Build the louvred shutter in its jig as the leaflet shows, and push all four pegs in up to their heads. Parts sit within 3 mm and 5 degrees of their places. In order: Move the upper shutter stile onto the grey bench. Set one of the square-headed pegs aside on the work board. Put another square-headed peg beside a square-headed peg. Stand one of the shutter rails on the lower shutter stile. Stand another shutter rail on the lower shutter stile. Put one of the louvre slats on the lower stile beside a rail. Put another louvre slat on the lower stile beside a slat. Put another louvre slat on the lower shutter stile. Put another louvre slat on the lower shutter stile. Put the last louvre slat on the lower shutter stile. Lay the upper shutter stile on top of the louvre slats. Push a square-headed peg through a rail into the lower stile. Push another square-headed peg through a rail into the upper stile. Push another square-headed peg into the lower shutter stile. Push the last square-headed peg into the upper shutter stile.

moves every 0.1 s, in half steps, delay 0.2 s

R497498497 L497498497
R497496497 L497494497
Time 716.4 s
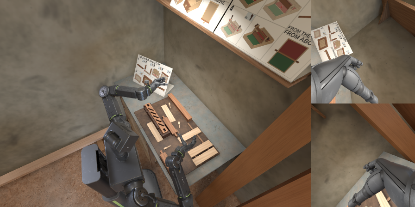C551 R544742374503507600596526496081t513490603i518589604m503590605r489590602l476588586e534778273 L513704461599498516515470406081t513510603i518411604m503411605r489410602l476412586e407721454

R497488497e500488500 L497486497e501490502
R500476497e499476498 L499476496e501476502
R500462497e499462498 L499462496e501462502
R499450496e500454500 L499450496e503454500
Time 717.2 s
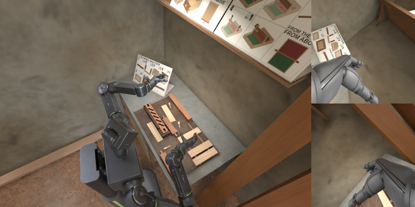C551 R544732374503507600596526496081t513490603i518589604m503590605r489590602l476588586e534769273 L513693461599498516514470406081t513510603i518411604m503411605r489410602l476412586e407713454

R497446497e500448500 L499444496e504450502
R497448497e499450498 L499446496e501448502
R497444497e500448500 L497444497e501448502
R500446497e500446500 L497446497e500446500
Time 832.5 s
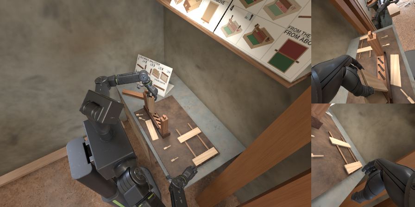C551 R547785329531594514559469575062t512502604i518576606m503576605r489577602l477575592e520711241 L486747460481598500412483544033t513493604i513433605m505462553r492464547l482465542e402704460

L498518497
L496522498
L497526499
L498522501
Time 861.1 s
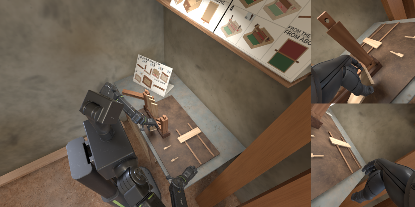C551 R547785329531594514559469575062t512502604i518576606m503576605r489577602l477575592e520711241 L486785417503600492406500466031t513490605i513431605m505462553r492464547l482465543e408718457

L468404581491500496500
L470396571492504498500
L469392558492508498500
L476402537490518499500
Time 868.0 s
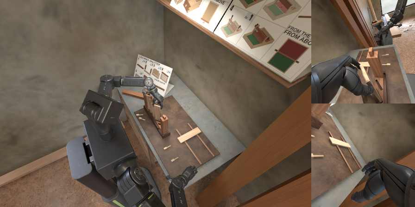C551 R547785329531594514559469575062t512502604i518576606m503576605r489577602l477575592e520711241 L497751441486595471411501545032t513491605i513431606m505462553r492464547l482465543e410703462

L499514498
L499518498
L496522498
L496520498
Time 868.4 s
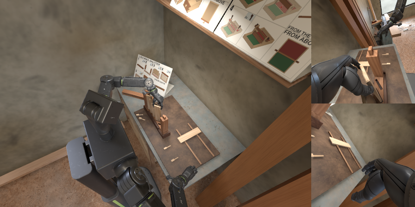C551 R547785329531594514559469575062t512502604i518576606m503576605r489577602l477575592e520711241 L497753442486595471411501545032t513491605i513431606m505462553r492464547l482465543e410704462

L497516499
L499508498
L499502498
hold
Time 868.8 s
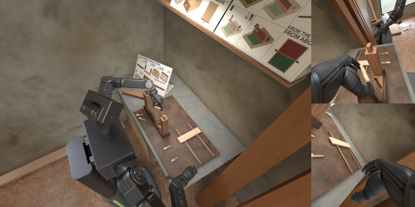C551 R547785329531594514559469575062t512502604i518576606m503576605r489577602l477575592e520711241 L497757442486595471411501545032t513491605i513431606m505462553r492464547l482465543e410705462

hold
Lt499493500i500506500
Lt501500500i500501500
Lt500501500i500499500
Lt500501500i500498500
Lt500502500i500498500
Lt500503500i500497500
Lt499505500i500495500m500501504r500500502l500501503
Lm500502506r500501503
Lm500502506r500502504l501502505
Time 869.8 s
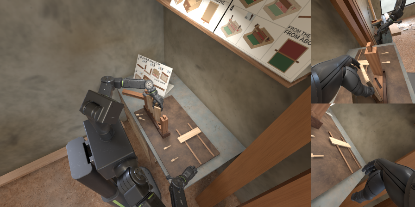C551 R547785329531594514559469575062t512502604i518576606m503576605r489577602l477575592e520711241 L497757441486595471411501545037t513494605i512428606m505462553r492464547l482465543e411706462

Lm500500505r500501505l500500503
Lm500500504l500500503
Lr500500503
hold
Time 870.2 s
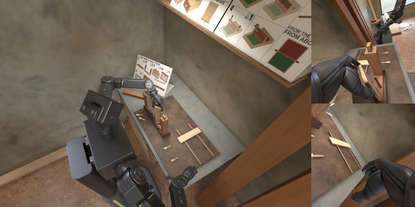C551 R547785329531594514559469575062t512502604i518576606m503576605r489577602l477575592e520711241 L497757441486595471411501545042t512498605i512424606m505464559r492466552l482467547e411706462

Lr500500502l501501501
hold
hold
hold
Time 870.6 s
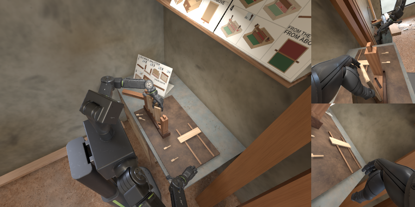C551 R547785329531594514559469575062t512502604i518576606m503576605r489577602l477575592e520711241 L497757441486595471411501545042t512498605i512424606m505464562r492466555l482467549e411706462

hold
hold
L498498497
hold
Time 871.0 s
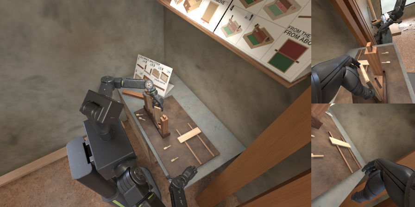C551 R547785329531594514559469575062t512502604i518576606m503576605r489577602l477575592e520711241 L497757441486595471411501545042t512498605i512424606m505464562r492466556l482467550e411706462

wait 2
Ri499500500m500499500
Rt500497500i498504500m500489497r500494499l499502499
Rt500493500i497508500m501471485r500475492l501487501
Rt500489499i496511498m501466469r502460473l505464491
Rt501491499m502475462r502466460l506458469
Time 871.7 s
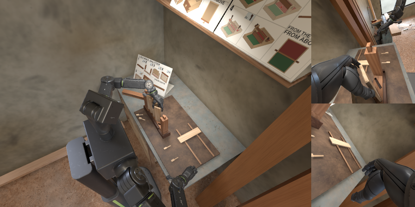C551 R547785329531594514559469575061t512500604i517579606m503569603r489572602l477574592e520711241 L497757441486595471411501545042t512498605i512424606m505464562r492466556l482467550e410705462

Rm501489474r502484464l502476460
Rl501494471
Rt500499500m500499497l499503489
Rl500501496
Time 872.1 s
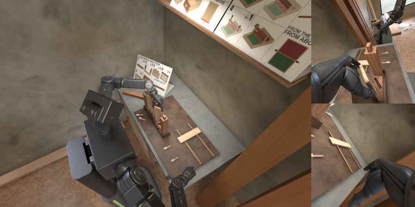C551 R547785329531594514559469575058t513490603i513585605m505537564r491534560l482531558e520711241 L497757441486595471411501545042t512498605i512424606m505464562r492466556l482467550e410705462

R499502510499494498500t500505501i500495500m500500499r500500499l500501497 L497484499
R498506529496486498500t500511501i500495500l501500498 L498458501
R498510552493476495500t500508501i500497500 L504442511507496496500
R499514570490470494500t499506500i499502498e534524550 L517444529515492489500
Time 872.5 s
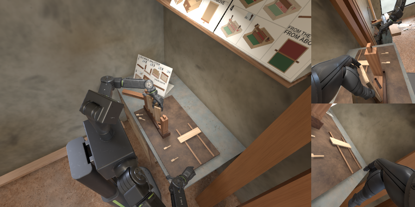C551 R547786330531594514558470576053t513493604i513581606m505536563r491534556l482533551e521711241 L497756441486595471411501545042t512498605i512424606m505464562r492466556l482467550e410705462

R499516582489464493500t499504500i499503498e541524562 L525460550525490483500
R500518588489462493500t500503500i500505498e544522572 L525478567530488480500
R498518592488460491500t500510501i500497501m500500499r500500499l500500499e544518576 L522492573534486478500
R498518592488458491500t500501500i500506498m500501500l500499500e544512583 L519498577534486475500
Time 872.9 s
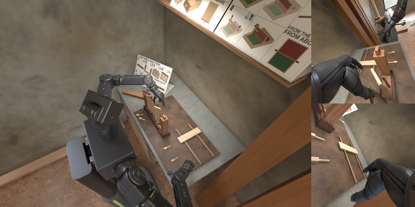C551 R547788343532594514541473587043t512501604i512577607m505536562r492534556l482533550e526715249 L501747448494598480409503541042t512498605i512424606m505464562r492466556l482467550e409702462

R495516591489458493500i500504498m500500501l500499500e545504589 L517502576534486475500
R495516591489458493500t500496499i500503498m500500501l500500501 L515502577535486477500
R492516590487460494500i500498500 L512504572534486478500
R491514591486460492500t500508500i500491501m500500499l500501499 L511502566532488479500
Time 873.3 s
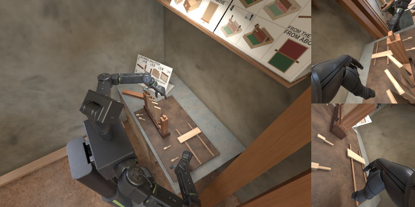C551 R547792360532593515516479596042t512504605i513580606m505537563r492534555l482532550e534718264 L505747462509600501407509535042t512498605i512424606m505464562r492466556l482467550e407700462

R483514591486460492500t500499500i500497500r500500501l500500499 L509502555527490482500
R481512590489458493500t500498500 L507502544521492485500
R476512590489458493500 L505500529515494489500
R476510590489460493500
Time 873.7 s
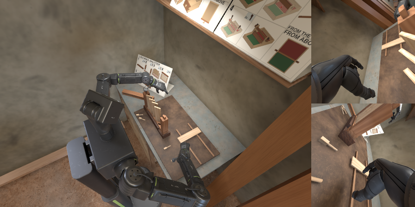C551 R545795377533593516490487599038t512505604i513575606m505537562r492533555l482533550e541716283 L508748475520596519406514530042t512498605i512424606m505464562r492466556l482467550e405699462

R476512586489462493500 L499498503503498498500
R476516581489462493500
R480524565490470494500
R487536545493478495500
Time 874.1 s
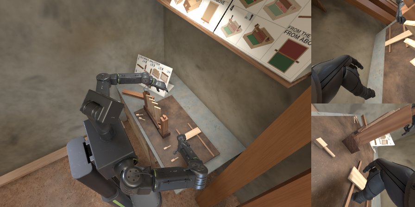C551 R542798393533593518465495593042t512502604i513576605m505537562r492533556l482533550e544710305 L509748478523594524405516528042t512498605i512424606m505464562r492466556l482467550e405699462

R493534523
R495522507
hold
hold
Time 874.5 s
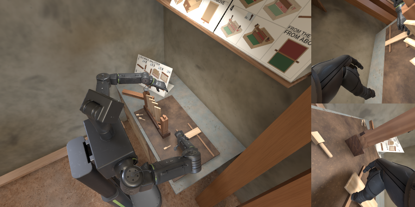C551 R540804402533593518453500588042t512502604i513576605m505537562r492533556l482533550e540709322 L509748478523594524405516528042t512498605i512424606m505464562r492466556l482467550e405699462

hold
hold
hold
L500498496
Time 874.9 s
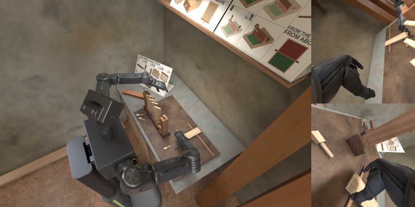C551 R539805402533593518453500588042t512502604i513576605m505537562r492533556l482533550e539710322 L509748478523594524405516528042t512498605i512424606m505464562r492466556l482467550e405699462

R500500493
hold
L500498496
R501498497
hold
